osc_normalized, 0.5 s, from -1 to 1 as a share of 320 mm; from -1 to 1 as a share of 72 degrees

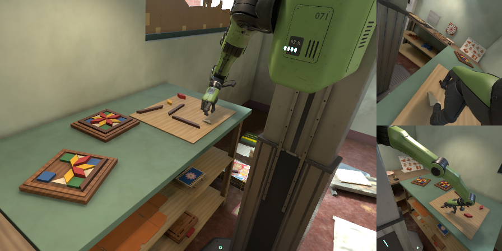R -204 -472 50, 8 5 -100, 96 25 9, 26, tips 16 18 107, 16 75 108, 6 43 74, -10 40 66. Base. Camera 700 199 572, -66 -59 -47, -70 71 9

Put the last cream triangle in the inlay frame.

[0.003, 0.003, -0.085, -0.027, 0.052, -0.036, 0.55, 0.000, 0.010, 0.000, 0.000, -0.010, -0.003, 0.000, 0.000, 0.000, 0.000, 0.000, 0.000, 0.000, 0.000, 0.000]
